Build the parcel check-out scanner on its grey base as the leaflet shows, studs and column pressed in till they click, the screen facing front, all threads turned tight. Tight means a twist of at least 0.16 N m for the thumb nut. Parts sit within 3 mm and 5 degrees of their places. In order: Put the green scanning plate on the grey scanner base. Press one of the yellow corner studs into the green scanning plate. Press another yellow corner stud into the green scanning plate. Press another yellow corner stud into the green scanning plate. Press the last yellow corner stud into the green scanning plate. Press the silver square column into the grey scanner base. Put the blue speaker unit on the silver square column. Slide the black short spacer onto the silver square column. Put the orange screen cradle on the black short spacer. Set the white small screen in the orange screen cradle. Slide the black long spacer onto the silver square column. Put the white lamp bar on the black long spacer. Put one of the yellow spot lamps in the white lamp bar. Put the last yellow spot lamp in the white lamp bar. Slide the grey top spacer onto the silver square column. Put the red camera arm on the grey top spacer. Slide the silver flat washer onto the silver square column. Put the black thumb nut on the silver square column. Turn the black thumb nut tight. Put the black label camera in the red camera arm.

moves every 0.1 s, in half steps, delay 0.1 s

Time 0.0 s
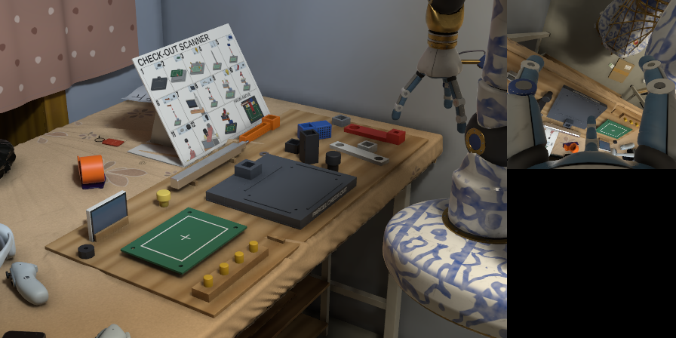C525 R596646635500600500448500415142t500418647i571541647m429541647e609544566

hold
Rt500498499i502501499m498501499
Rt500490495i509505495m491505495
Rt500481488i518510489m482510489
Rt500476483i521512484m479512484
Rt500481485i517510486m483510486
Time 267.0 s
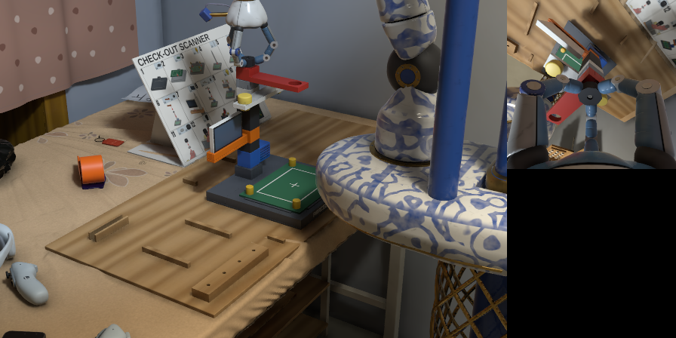C525 R497630674500600499542501591027t500478632i518509632m480511633e551534624

R503500498500518500500
R502500496500520500500
R502500496500520500500i488502495
R502500496500518500500
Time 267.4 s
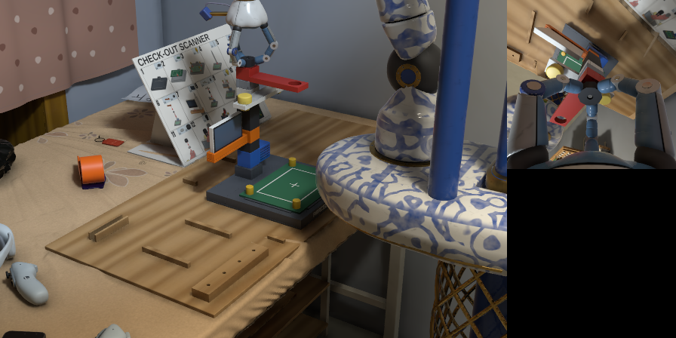C525 R497630674500600499553501585027t500478632i519508632m481512632e551534623

R502500499500498500500m507486493
hold
hold
hold
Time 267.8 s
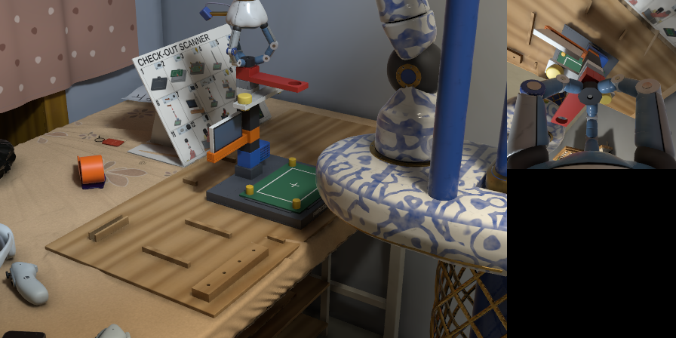C525 R498630674500600499554500584027t500478632i518508632m481512632e551534623

Ri488503494m507486492
Rt500505497i490502495m507489493
Rt500502499i496501498m503495498
Rt500499500i500499500m500500501
Rt500499500i501499500m499501500
R499500498t500498500i502500500m498501500
Rt500498500i502501500m497501500
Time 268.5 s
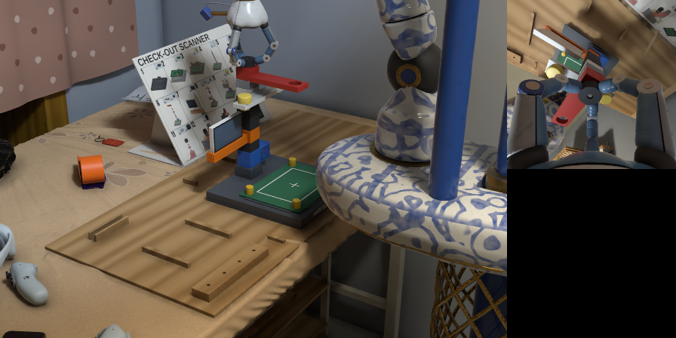C525 R498630674500600499554500584029t500476632i520509632m481513633e551534623

Rt500496500i504502500m495502500
Rt500496500i506504500m495501500
Ri504504500
hold
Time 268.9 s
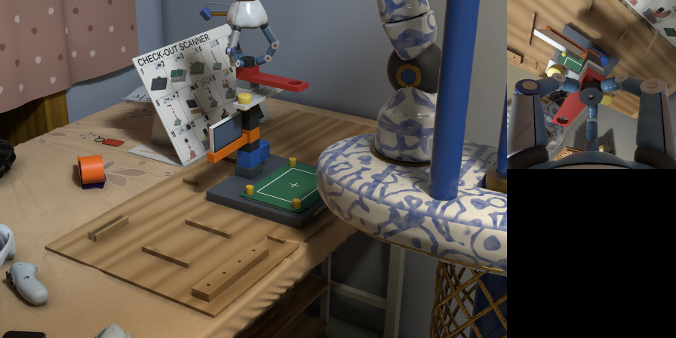C525 R497630674500600499554501584038t500472632i523511632m477515633e551534623

hold
hold
hold
R500494500
R502488499
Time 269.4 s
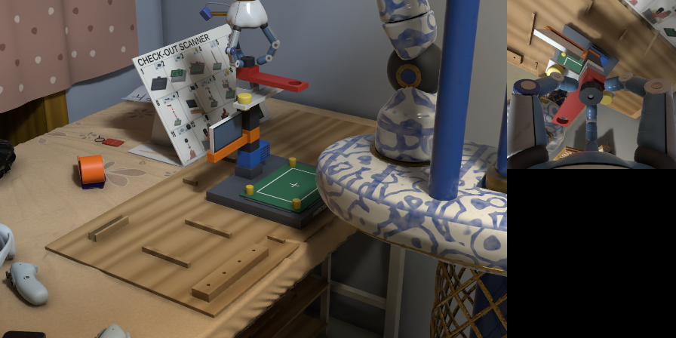C525 R497630674500600499554501584042t500471632i526514632m475515633e551534623

R504476500500502500500
R509464504t500498501i501501501m498501500
R529462510500504500500
R554470517500510500500i501501500
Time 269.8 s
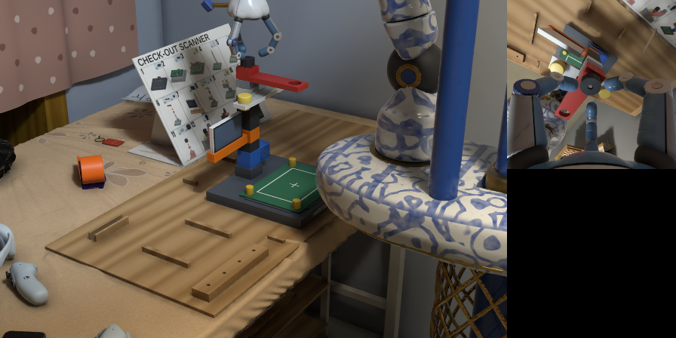C525 R499624674500600500555501584044t500470633i526515633m474515633e553533622

R581492524500514500500
R600518532500518500500
R606544535500522500500
R604562534499524498500
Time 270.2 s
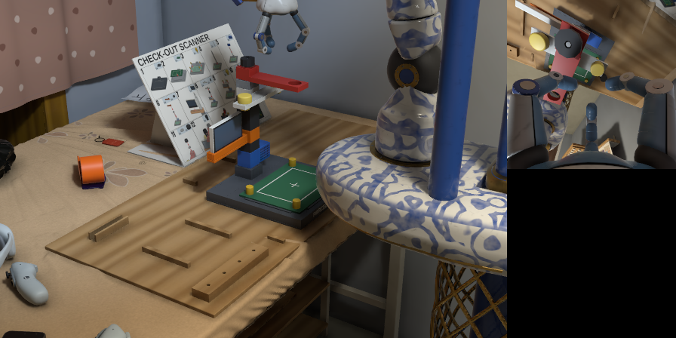C525 R517625679499600500564501577046t500469633i527515632m473516633e561530620

R597576531499524498500
R589586529502526499500
R579596523502526499500
R568604520502526499500
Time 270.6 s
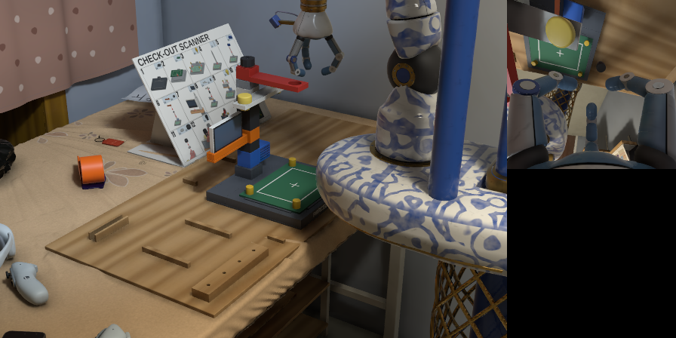C525 R537642685499600499577501564046t500469633i527515632m473516633e562531624

R554614517502524499500
R543618514502522499500
R529620510502518499500
R520618507501514502500
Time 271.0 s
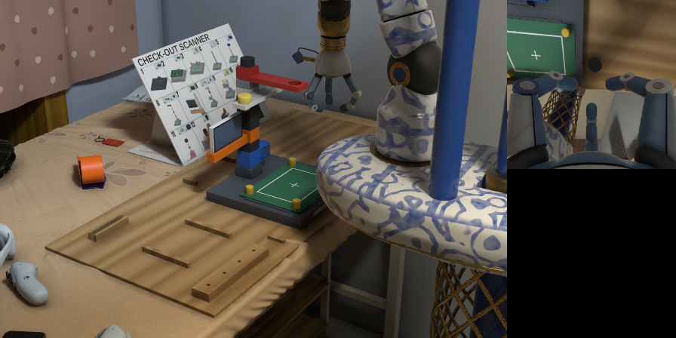C525 R547666688500600499587501550046t500469633i527515632m473516633e555537638

R509600504501510502500
R504574502
R500544500503502501500
R500522500
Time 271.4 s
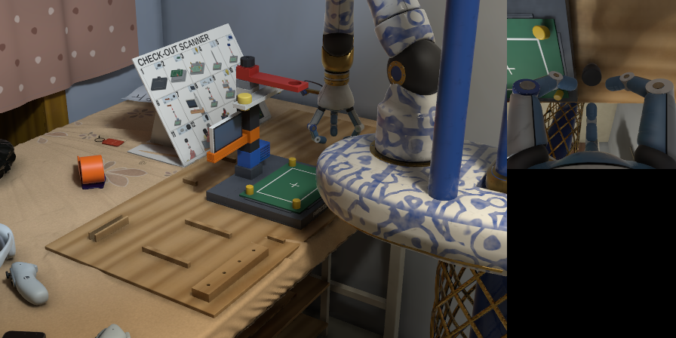C525 R550685689499600499590501544046t500469633i527515632m473516633e551548654

hold
hold
hold
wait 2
R500504500
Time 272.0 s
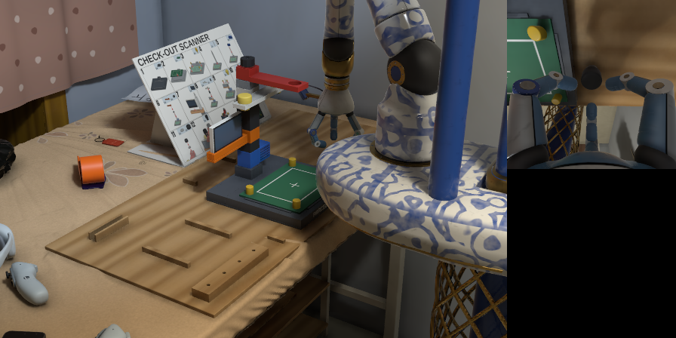C525 R549686689499600500590501544046t500469633i527515632m473516633e551550656

R499512498
R497524499
R498536501
R498540501
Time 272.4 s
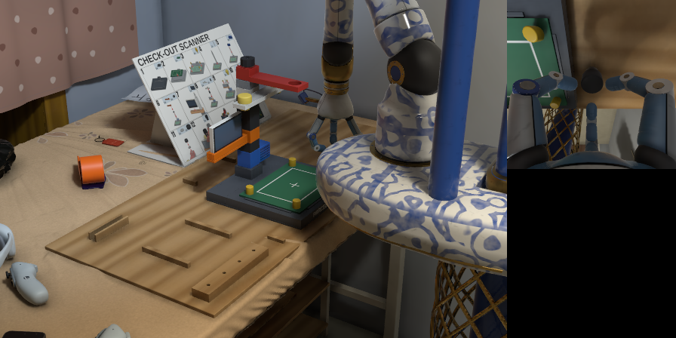C525 R549690689499600500590501544046t500469633i527515632m473516633e551551658

R498536501t500501499i498499500m503498499
R500526500t500507499i493496500m508495499
R500516500t500510500i491495500m509494500
Rt500506500i496498500m504498500
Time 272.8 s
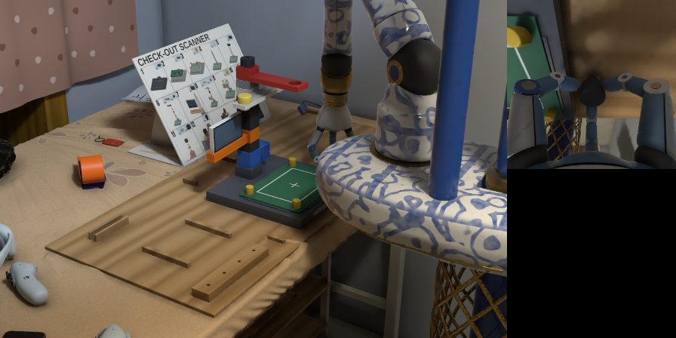C525 R549697689499600500590501544037t500473632i523513633m477513632e551557663

Rt500499500m501500500
Rt500501498i496497497m505497497
Rt500505497i491495495m509495495
Rt500507496i489494493m512493493
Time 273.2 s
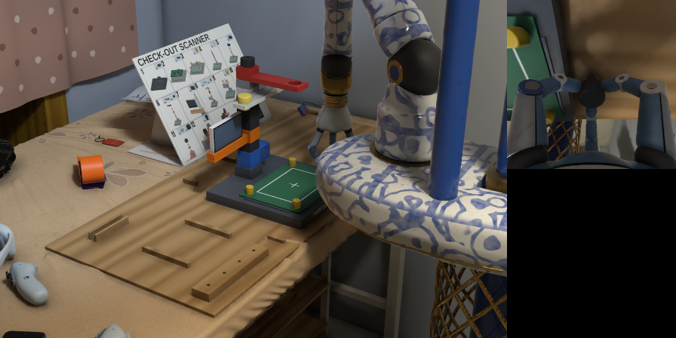C525 R549697689499600500590501544033t500475632i521512632m479512632e551557664

Rm511494494
Rt500505497i491496495m509495495
Rt500504498i493497497m508496496
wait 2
R500496500
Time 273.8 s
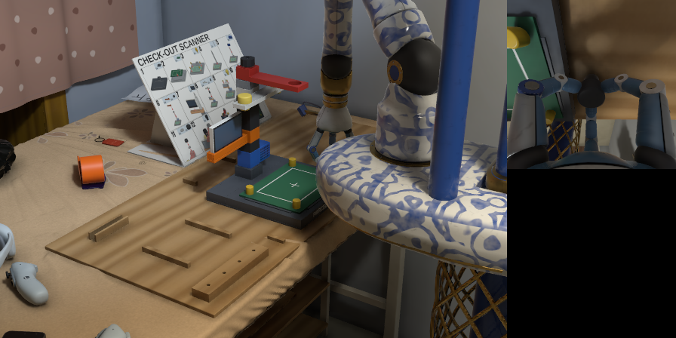C525 R549697689499600500590501544032t500475632i521511632m479512632e551557664

R500488500
R499468498500496500500
R499444498500488500500
R497418495500478500500
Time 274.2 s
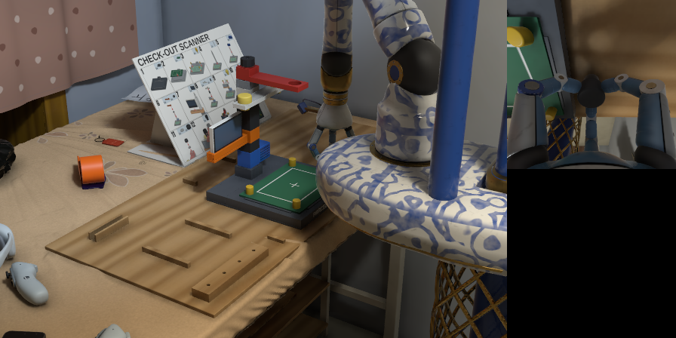C525 R549694689499600500589501545032t500475632i521511632m479512632e551555662

R495396491500468500500i492497496
R492382486499458498500t500505497i491496495m509495495
R487378482499450498500t500506497i490495495m510495494
R481378476499446498500i489495494m511494494
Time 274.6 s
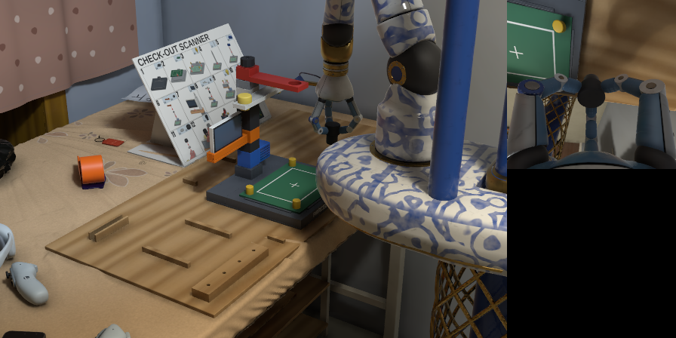C525 R548674687499600500577501563032t500476632i521511632m479512632e554542646

R477380469496444498500
R472384461496444498500
R467388457499442498500
R463392450499442498500
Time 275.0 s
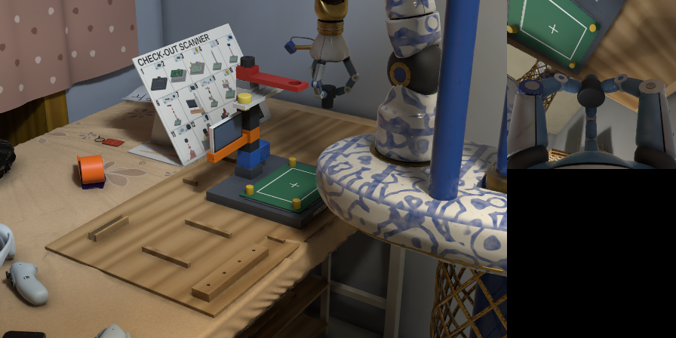C525 R543649681499600500547501589032t500476632i521511632m479511632e564531626

R458396441496444498500
R451408433496448498500
R447420429497450499500
R447450429497458499500
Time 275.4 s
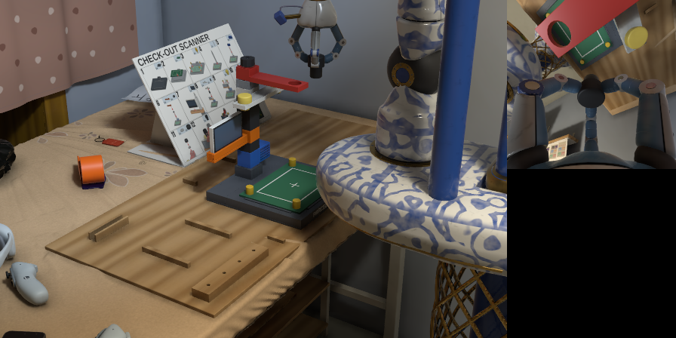C525 R535628670500600500508500600032t500476632i521511632m479511632e576527611

R452480435497466499500
R463510452497478499500
R476526468497488499500
R489526486
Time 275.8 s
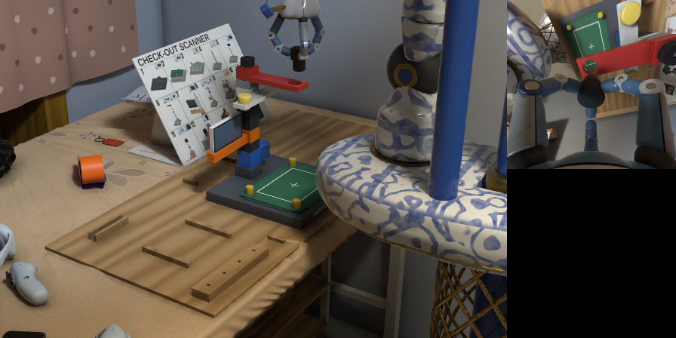C525 R525622657501600500483500599032t500476632i521511632m479511632e580527607

R495514496498498501500
R499506498t500504498i493498497m508496496
hold
hold
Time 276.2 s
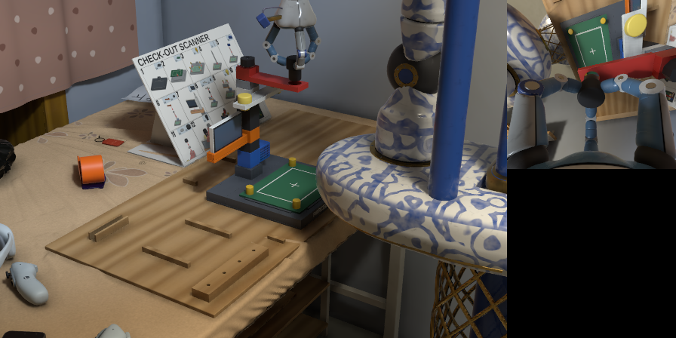C525 R524626655501600499481502598032t500476632i521511632m479511632e578527608

Ri493497497
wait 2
R501500502
R501504502501500502500
R501508502
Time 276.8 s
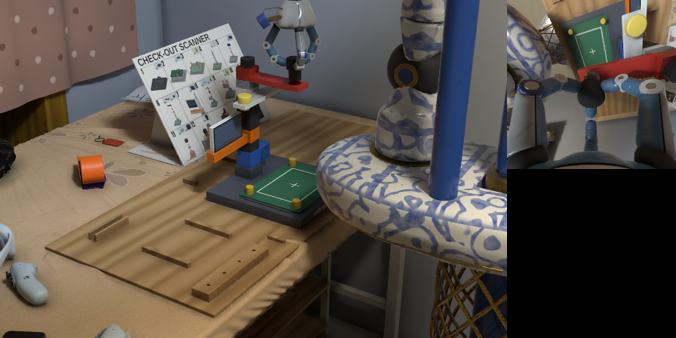C525 R524626655501600499481502598032t500475632i521512632m479511632e578527608

R500506500
R500504500
R500504500
R500506500
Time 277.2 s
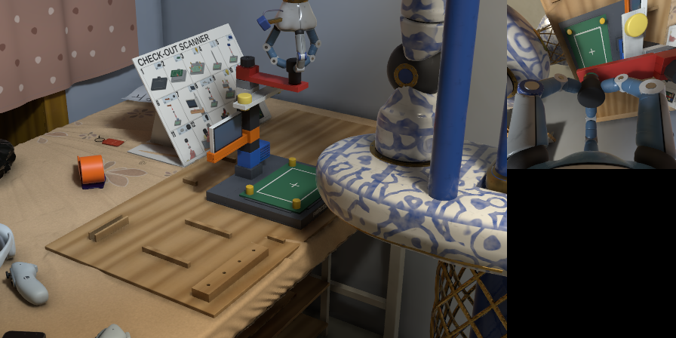C525 R524627655501600499481501598032t500475632i521512632m479511632e577527608

R500506500
R500506500
R500508500
R500508500
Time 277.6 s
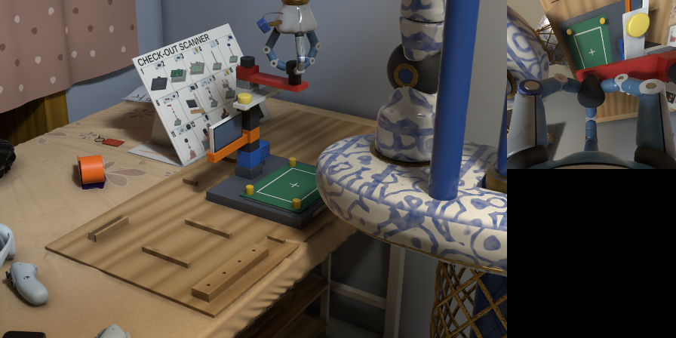C525 R524629655501600499481501598032t500475632i521512632m479511632e577527609

R500508500
R500510500
R500510500
R500510500
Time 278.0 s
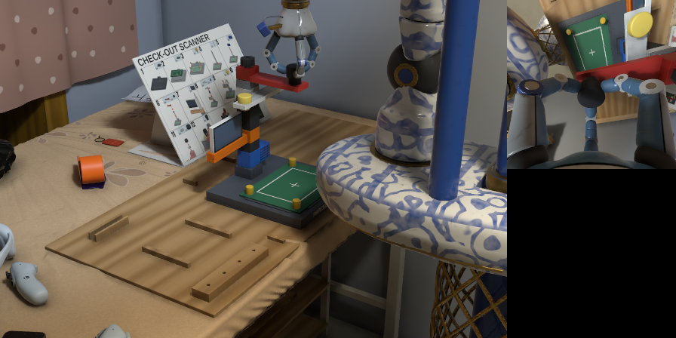C525 R524631655501600499481501598032t500475632i521512632m479511632e576527609

R502510499
R500510500
R500508500
R500506500
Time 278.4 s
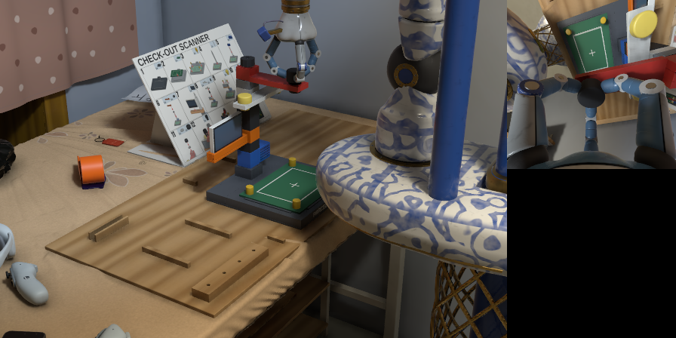C525 R524633655501600499481501598032t500475632i521512632m479511632e575527610

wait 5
R500500500
hold
hold
hold
hold
R502500503
R503500505
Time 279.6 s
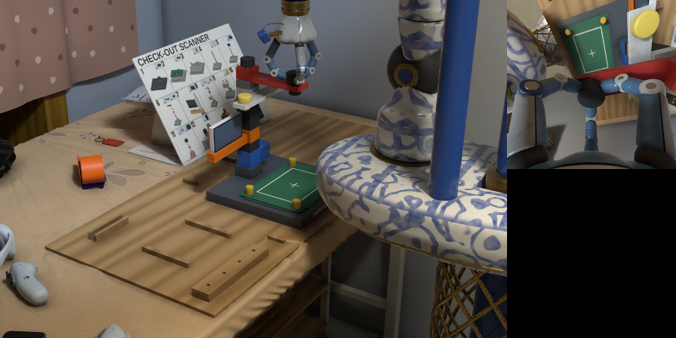C525 R524634655501600499481501598032t500475632i521512632m479511632e574527610

R504498507
R504498507
R504500507i492497496
Rt500506498i490497495m509496495
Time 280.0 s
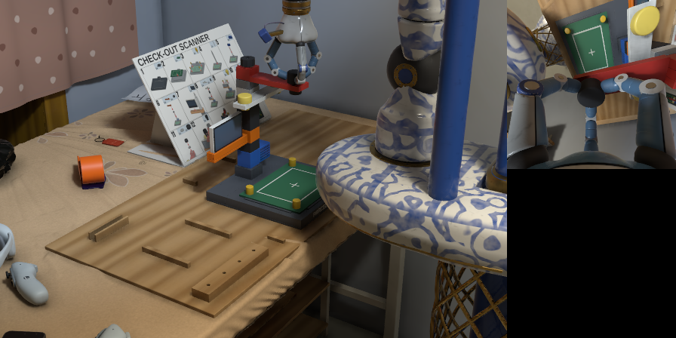C525 R524634656500600499481501598032t500475632i521511632m479511632e574527611

Ri489496494m510495494
R500498500t500507497m511495493
R499498498m511495494
R499500498
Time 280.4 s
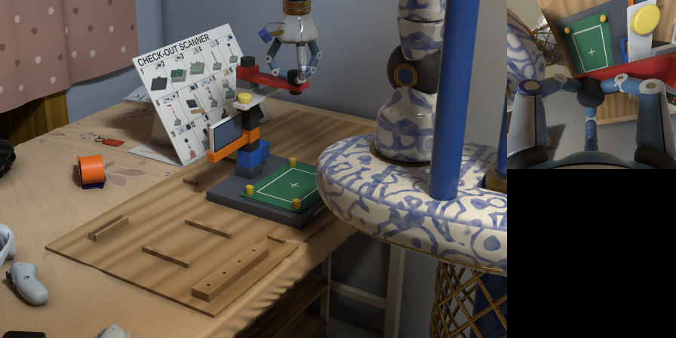C525 R524634656501600499481501598032t500475632i521511632m479511632e574527611

R499500498
Rt500505498i491497496m509496495
Rt500504499i492498497m507496496
hold
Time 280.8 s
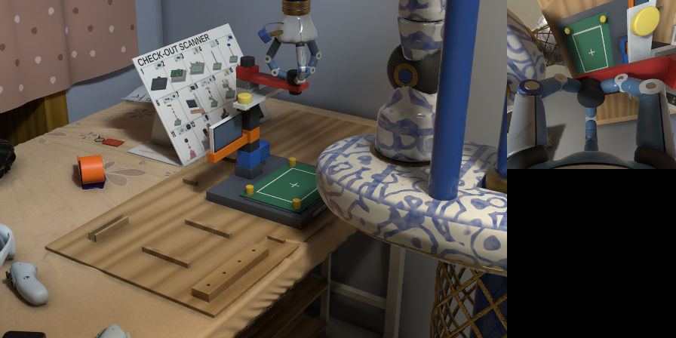C525 R524634656501600499481501598032t500475632i521511632m479511632e574527611

Rt500504498
Rm508497496
hold
Rt500503499i494498498m506497497
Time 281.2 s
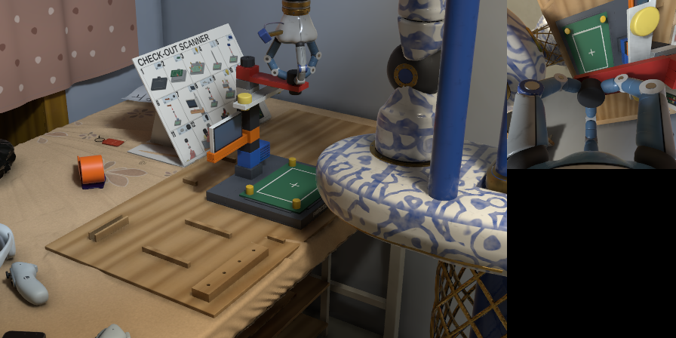C525 R524634656501600499481501598032t500475632i521512632m479511632e574527611

Rt500501500i498499499m502499499
Rt500499500i501500500m499500500
Rt500499500i501501500
Rt500498500i501501500m499501500
Rt500497500i502501500m498501500
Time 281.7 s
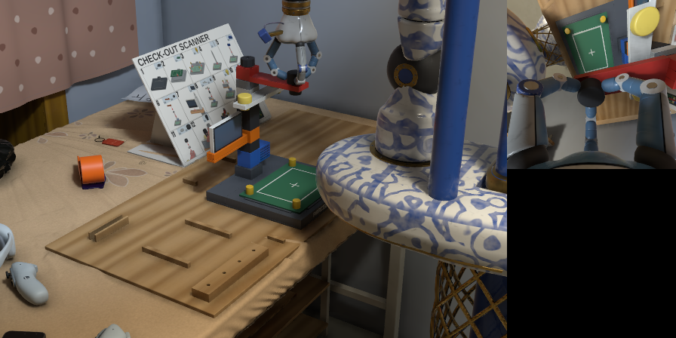C525 R524634656501600499481501598035t500474633i522512633m478512633e574527611

Rt500495500i504503499m496503499
Ri504503500m496503500
Rt500498500
hold
